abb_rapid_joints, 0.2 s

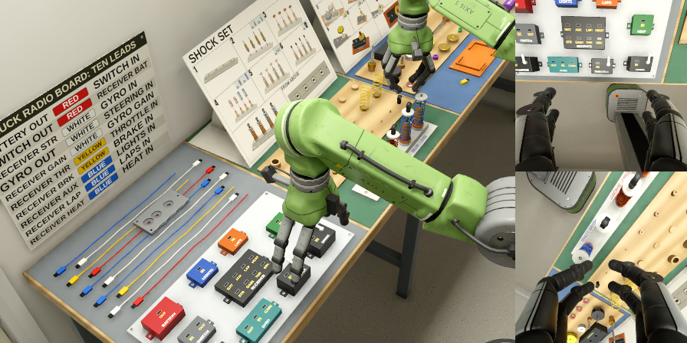R joints 2 7 51 52 125 142 85, 563 -210 133, -1 0 -100, 79 62 -1, 21, tips 19 -19 146, 18 19 146, -18 18 146, -18 -19 146. L joints 16 -13 65 65 113 156 -173, 472 311 152, 0 0 -100, 0 -100 0, 126, tips 18 74 147, 18 -74 147, -18 -74 147, -18 74 147. Torso joints 814. Base. Camera 117 815 910, 49 -54 -69, -79 -61 -8
T_ROB_R: MoveAbsJ [1.5,7.1,50.6,51.9,124.7,141.8,85.1], vmax, fine, tool0;
T_ROB_R: g_MoveTo 21.4;
T_ROB_R: Set_thumb [18.5,-18.7,146.2];
T_ROB_R: Set_index [18.4,18.7,146.4];
T_ROB_R: Set_middle [-18.4,18.0,146.3];
T_ROB_R: Set_ring [-18.4,-18.6,146.2];
T_ROB_L: MoveAbsJ [16.3,-13.5,64.7,64.8,113.1,156.1,-173.3], vmax, fine, tool0;
T_ROB_L: g_MoveTo 126.1;
T_ROB_L: Set_thumb [18.4,74.0,146.6];
T_ROB_L: Set_index [18.4,-74.1,146.5];
T_ROB_L: Set_middle [-18.4,-74.1,146.5];
T_ROB_L: Set_ring [-18.4,74.1,146.5];
Set_torso [813.6];
Set_base [0.0,0.0,0.0];

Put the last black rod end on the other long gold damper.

T_ROB_R: MoveAbsJ [2.7,10.2,49.1,46.8,130.0,134.4,61.3], vmax, fine, tool0;
T_ROB_R: g_MoveTo 21.3;
T_ROB_R: Set_index [18.4,18.5,146.4];
T_ROB_R: Set_middle [-18.4,18.2,146.4];
T_ROB_R: Set_ring [-18.4,-18.0,146.2];
T_ROB_L: MoveAbsJ [16.3,-13.4,64.6,64.7,113.1,156.1,-173.3], vmax, fine, tool0;
Set_base [0.0,0.1,0.0];
